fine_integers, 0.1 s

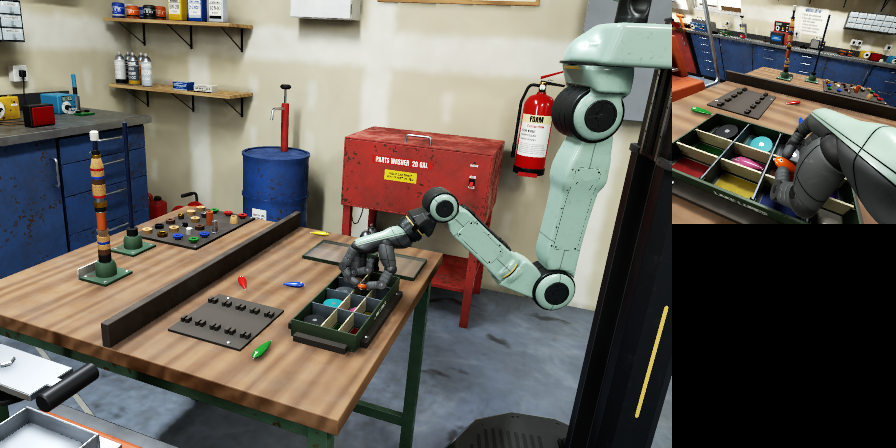R 522 161 40, 13 44 -89, 97 -22 4, 7, tips 22 37 129, 24 72 131, 8 54 75, -13 52 68. Base. Camera 396 1270 562, 16 -93 -32, -98 -19 5
52206,16108,3997,-21951,-17724,-5655,653,2240,3728,12912,2420,7152,13068,825,5432,7539,-1334,5199,6750,0,0,0

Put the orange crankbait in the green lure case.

52590,16589,4882,-21825,-17937,-5516,1176,2340,3228,13012,2420,7652,13068,827,5392,7560,-1333,5207,6752,-1,0,1
